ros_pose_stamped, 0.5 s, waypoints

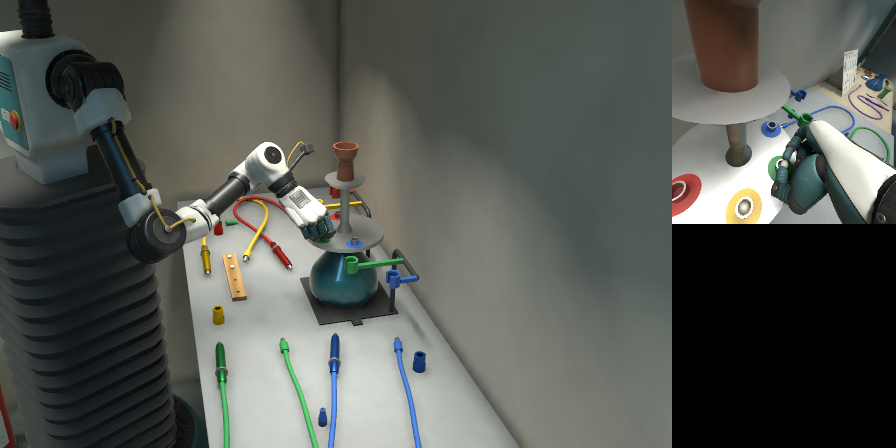R 378 -482 199, 37 -4 -93, -11 -99 0, 4, tips 18 32 106, 18 58 107, 6 44 65, -10 42 58, -22 41 52. Base. Camera -594 -1489 922, 64 63 -44, 71 -71 1
pose: {position: {x: 0.3784, y: -0.4823, z: 0.1991}, orientation: {x: 0.980, y: -0.054, z: 0.190, w: 0.009}}
gripper: {position: 0.0042}
thumb: {thumb_x: 0.0183, thumb_y: 0.0321, thumb_z: 0.1056}
index: {index_x: 0.0184, index_y: 0.0583, index_z: 0.1073}
middle: {middle_x: 0.0065, middle_y: 0.0443, middle_z: 0.0647}
ring: {ring_x: -0.0103, ring_y: 0.0422, ring_z: 0.0576}
little: {little_x: -0.0222, little_y: 0.0415, little_z: 0.0525}
base: {forward: 0.0000, left: 0.0000, turn_left: 0.000}

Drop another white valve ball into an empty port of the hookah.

pose: {position: {x: 0.3492, y: -0.4397, z: 0.2171}, orientation: {x: 0.991, y: 0.080, z: 0.103, w: -0.039}}
gripper: {position: 0.0131}
thumb: {thumb_x: 0.0176, thumb_y: 0.0273, thumb_z: 0.1061}
index: {index_x: 0.0170, index_y: 0.0674, index_z: 0.1074}
middle: {middle_x: 0.0065, middle_y: 0.0437, middle_z: 0.0733}
ring: {ring_x: -0.0103, ring_y: 0.0404, ring_z: 0.0649}
little: {little_x: -0.0217, little_y: 0.0395, little_z: 0.0572}
base: {forward: 0.0001, left: 0.0001, turn_left: 0.000}
